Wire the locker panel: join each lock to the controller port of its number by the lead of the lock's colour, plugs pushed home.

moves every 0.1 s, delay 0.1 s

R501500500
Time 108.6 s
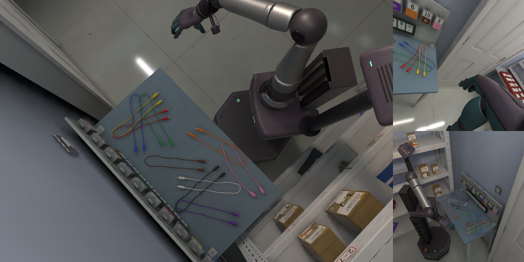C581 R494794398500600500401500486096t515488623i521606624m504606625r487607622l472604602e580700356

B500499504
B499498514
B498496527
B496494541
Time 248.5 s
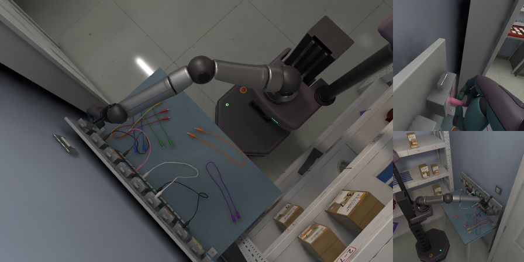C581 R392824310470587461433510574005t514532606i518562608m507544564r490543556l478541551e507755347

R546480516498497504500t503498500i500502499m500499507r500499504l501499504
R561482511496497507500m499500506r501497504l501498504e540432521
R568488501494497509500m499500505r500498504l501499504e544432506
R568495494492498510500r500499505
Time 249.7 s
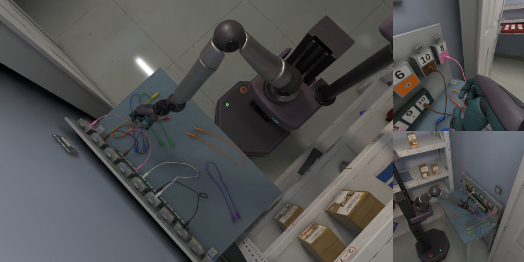C581 R444832306475576441410504544008t517530606i518564608m506543574r490540566l478539559e526728366

R557562483519441500500
R553564485519444502500
R547565488516452503500
R536561491511464503500
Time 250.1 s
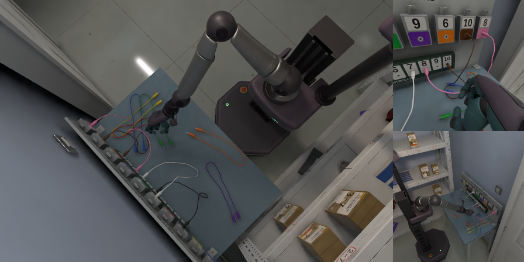C581 R461852301507587452401501487008t517530606i518564608m506543574r490540566l478539559e521742378

R524553494506478502500
R514539496
R507523499501495501500
hold
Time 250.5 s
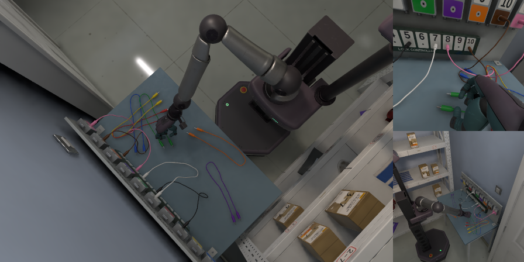C581 R467866300514590458405500468008t517530606i518564608m506543574r490540566l478539559e516755382

hold
R501500500
hold
hold
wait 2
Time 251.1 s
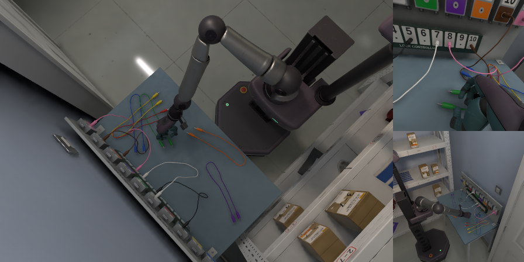C581 R468867300514590459405500467008t517530606i518564608m506543574r490540566l478539559e516756382

R500499501
hold
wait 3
R503505495497501499500
R504512491495502499500
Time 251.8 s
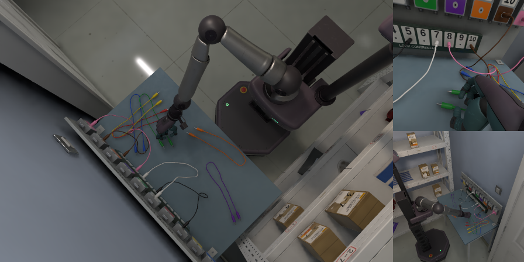C581 R467867300514590459405500468008t517530606i518564608m506543574r490540566l478539559e516756383

R505518489494502498500
R505521489494502498500
R504520492496501499500
R503517495
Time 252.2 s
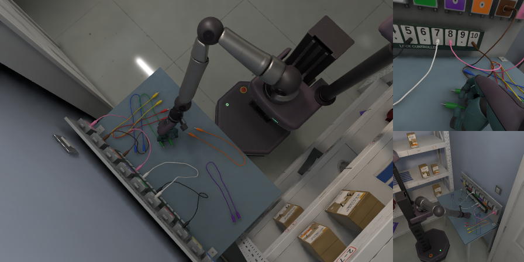C581 R468873296515587453405500469008t517530606i518564608m506543574r490540566l478539559e514766385

R502511498
hold
hold
hold
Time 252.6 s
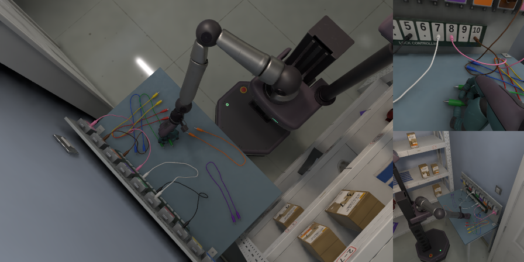C581 R469876295515586452405500469008t517530606i518564608m506543574r490540566l478539559e513770386

hold
hold
R501500500t500505500i500495500
hold
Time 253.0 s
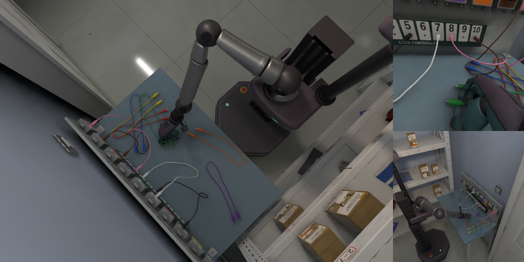C581 R469877295515586452405500470008t517530606i518564608m506543574r490540566l478539559e513770386

Ri500495500
R501500500i500495500
Rt501500499i501496498
R501499500t501509495i502489494m500500498r500500498l501501498
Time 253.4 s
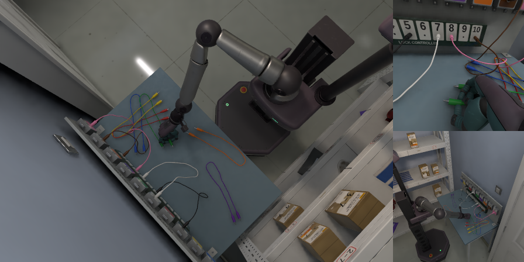C581 R469877295515586452405500470002t517534606i518559608m506543574r490540566l478539559e513770386

R502493500t503517490i504483489m500500497r500500497
R502486500t503519489i504482489m500500497l501500497
R501478500t502519489m500500497r500500497l501500498
R501476500t501517490i503484490m500500497r500500497l501500498
